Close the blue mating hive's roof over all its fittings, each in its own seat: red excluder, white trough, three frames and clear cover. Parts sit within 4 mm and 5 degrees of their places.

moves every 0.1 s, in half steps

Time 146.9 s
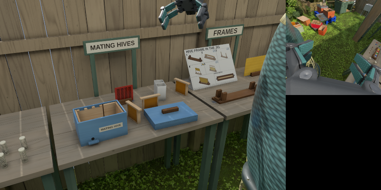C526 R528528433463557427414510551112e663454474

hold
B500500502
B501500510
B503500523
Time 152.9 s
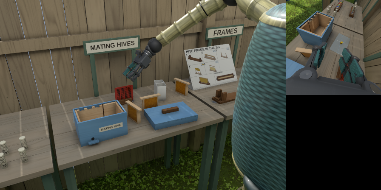C526 R480619558434565462451502587049e612512547

R489550596504518500500e488554514
R487546592502516500500
R489546586502512500500
R490536570
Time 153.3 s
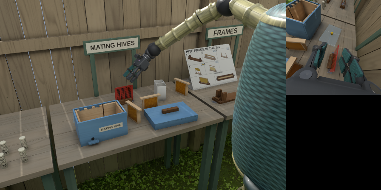C526 R478629577431566469460501591049e608524549

R492526548
R494512522
R498502504
hold
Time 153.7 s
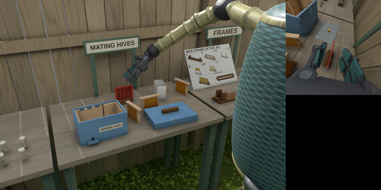C526 R477632582431566470460500592049e605529550

hold
R500500500
hold
Re496496498
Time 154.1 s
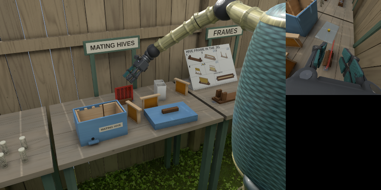C526 R477632582431566470460500592049e605529550

Re482482490
Re468470482
R498500498e464470480
Re462474480
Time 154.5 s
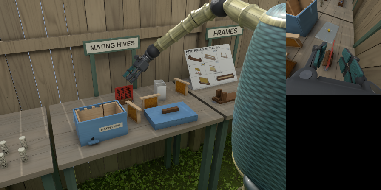C526 R477632582431565470460500592049e600524547

R500500498e458474478
Re458474476
Re456476474
Re464480478
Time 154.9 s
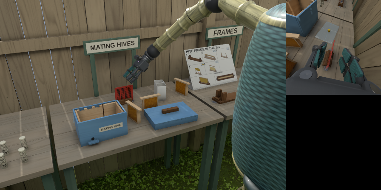C526 R477632582431565470460500592049e591519542

hold
hold
R502502500
hold
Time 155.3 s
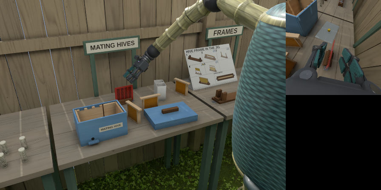C526 R477632582431565470460500592049e589518540

hold
R478516488
R458534480
R452548478
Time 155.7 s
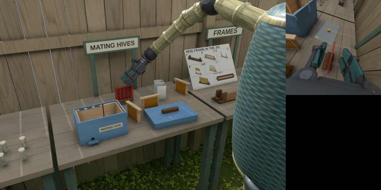C526 R471637579431565470460500592049e585521540

R460550484
R480542490
R496528496
hold
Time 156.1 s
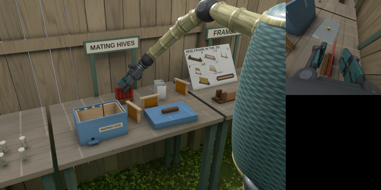C526 R468645578431565470460500592049e580529539

R500504500
hold
hold
R500498498
hold
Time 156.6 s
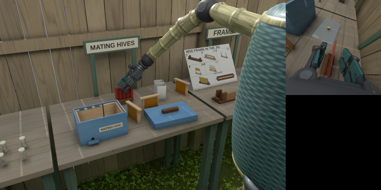C526 R468645578431565470460500592049e580530539

R500500500500500500460
R500500500500500500460
R500500498500500500460
R500498498500500500474
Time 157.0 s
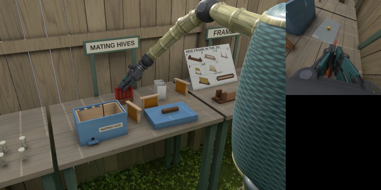C526 R468645578431565470460500592003e580530539

hold
hold
R500486500
R500464500
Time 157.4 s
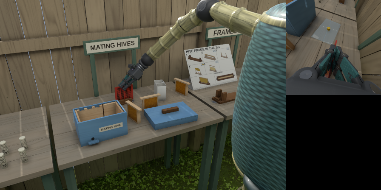C526 R468643578431565470460500592002e581529539

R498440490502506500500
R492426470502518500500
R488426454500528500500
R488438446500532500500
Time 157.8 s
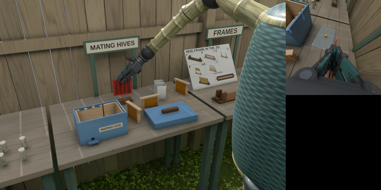C526 R466628571426565482475499597002e585514537

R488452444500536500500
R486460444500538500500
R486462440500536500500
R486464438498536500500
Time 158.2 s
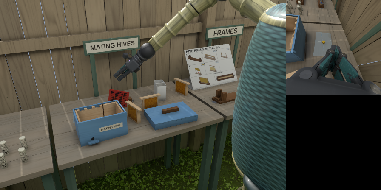C526 R463620558424565503503499600000e596505539

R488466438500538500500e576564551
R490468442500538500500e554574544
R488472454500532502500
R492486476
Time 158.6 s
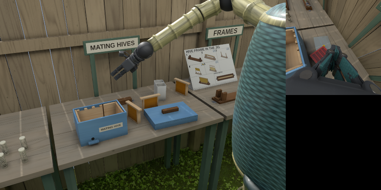C526 R460614547427565521527500596000e607518547

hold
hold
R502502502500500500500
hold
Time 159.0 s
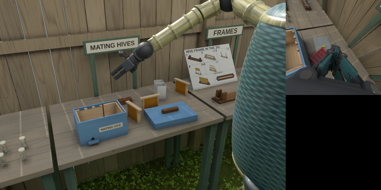C526 R461614547427565521528500596000e607519548

hold
R486516496496504494540
R472538496492508486540
R466552492488512478540
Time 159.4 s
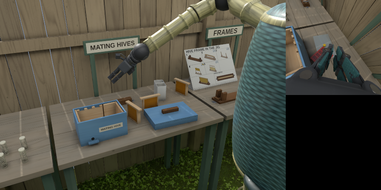C526 R457619547433571521531502595024e600517545

R470558492486518472540
R476556490484520470540e408492453
R478556490484520470540e426524469
R480558490484518470540
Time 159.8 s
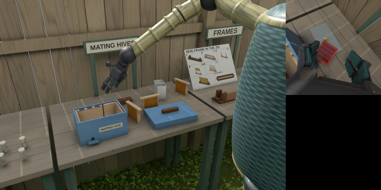C526 R451632545453586520546504589095e581516535

R480558488484518470526
R482558484482520470500
R484556482482520470500
R486556482484518472500
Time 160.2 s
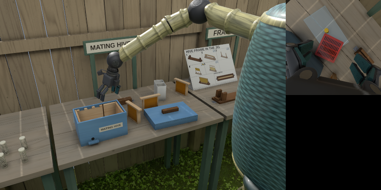C526 R447644542476596513559504581112e568530532

R488556482484518472500
R492556482484518470500
R494556482486516472500
R496552484490512480500
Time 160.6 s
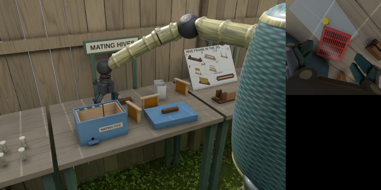C526 R445657538497600502569500572112e556546524

R500544490494508488500
R502526496
hold
hold
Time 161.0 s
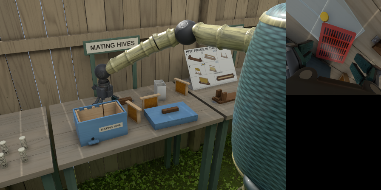C526 R445662537500600501571499571112e553553521

hold
R500518504494502506500
R500538506490502510500
R504544508492500508500
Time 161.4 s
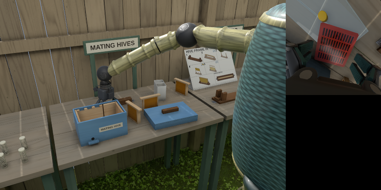C526 R446667538496600496571505570112e554556523

R502538504496500504500
R500526500498500502500
R500516496
R496506498
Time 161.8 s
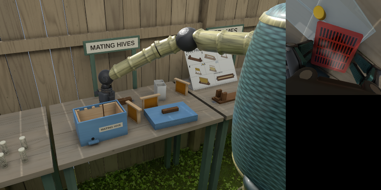C526 R445672538495600495571507570112e555561523

R494504496
R494500492
R494500492
R496502496504500496500
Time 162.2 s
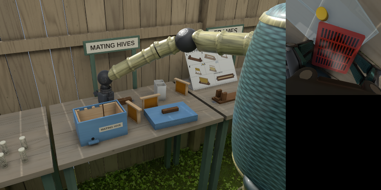C526 R444672537495600495571507570112e554562522

R500506498508500492500
R500506498508500492500
R498504500506500494500
hold
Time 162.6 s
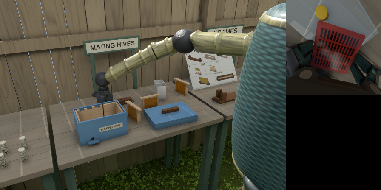C526 R444673537500600500571500570112e550562518

R502502500
hold
hold
R500502498502500500489
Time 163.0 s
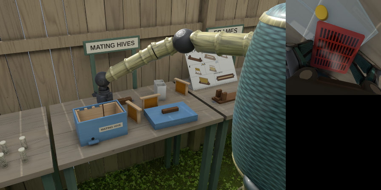C526 R444673537500600500571500570112e550562519

hold
R502502500
hold
R502500502
R502482502
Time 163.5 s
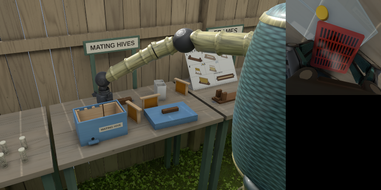C526 R444673537499600500571500570110e551561519

R502456500
R498422500
R500402498
R500390500498498498500e514426510
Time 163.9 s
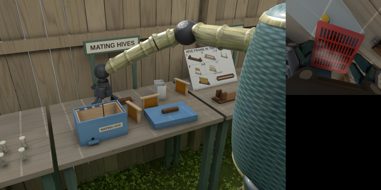C526 R444658537500600501571499570109e553551521

R500390500498494498500e512426506
R500396496500480498500
R504404490500468500500
R510408486498464500500
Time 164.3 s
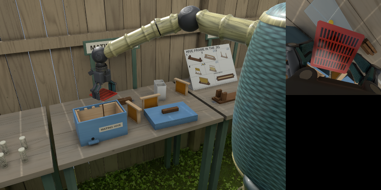C526 R445636536500600501561499580109e556536523

R514412482498462500500
R518420472498462498500
R524426462500462498500
R534440448500462500500
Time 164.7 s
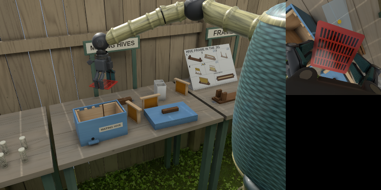C526 R449618530500600501535499594109e563523526

R542456438498462500500
R546476432498462498500
R546496430498462498500
R546516428498462498500
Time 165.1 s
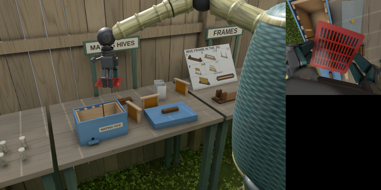C526 R458612516500600501507499600109e571515529

R546528430498462498500
R544538434498462500500
R540548438498462500500
R536558444498464500500
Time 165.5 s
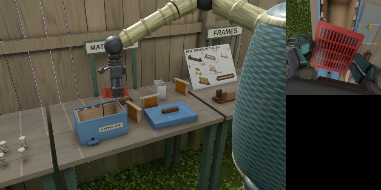C526 R468620501500600501478499597109e574516531

R532562452500468500500
R522558466500478498500
R512548480500488500500
R506528492
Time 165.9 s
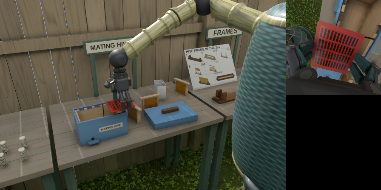C526 R473633494500600501461499592109e572521532

hold
R500500500
hold
hold
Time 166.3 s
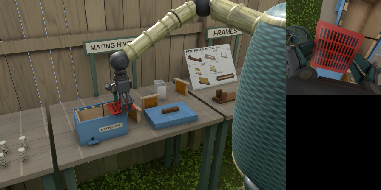C526 R473634493500600501460499592109e572522532

R498508500
R500516500e492504496
R500520498
R498518498
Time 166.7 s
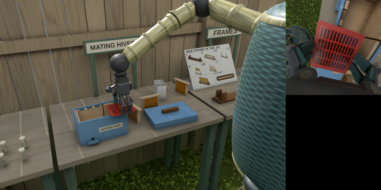C526 R473637493500600501460499592109e571523532

R500516500
R500512502498500500500
R500510500
R500508500
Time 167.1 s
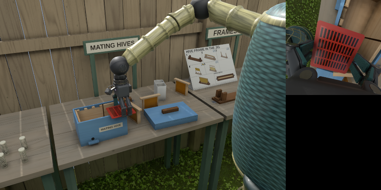C526 R473640493500600500460500592109e571525532

hold
hold
R500500498500500498510
hold
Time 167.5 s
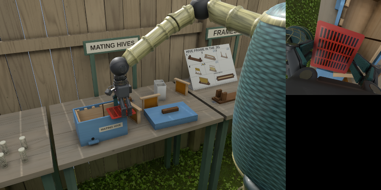C526 R473641493500600500460500592110e570525532

R500496500
R500474500
R502448498
R514432490
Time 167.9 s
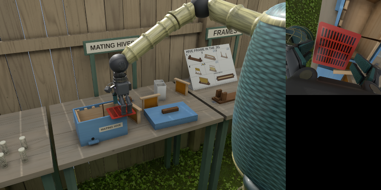C526 R473635493501600500461500592112e572522532

R526436476500500500460
R546472460500500500460
R560510452502498502460
R550532462508496508460
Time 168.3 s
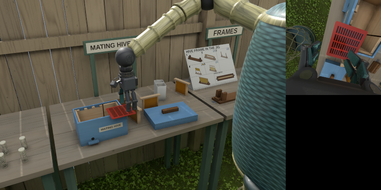C526 R482629486500600501460499592071e577514533

R530536476514492514460
R512532488518488520467
R498522498522488524500
R494516504524488524500
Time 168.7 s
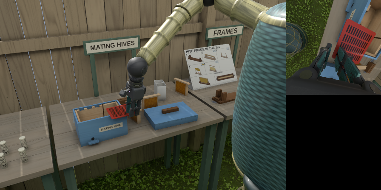C526 R485635483485598514455480587022e575509530

R494516502524486524500
R494514502524486526500
R494512500524486526500
R494510500524486526500
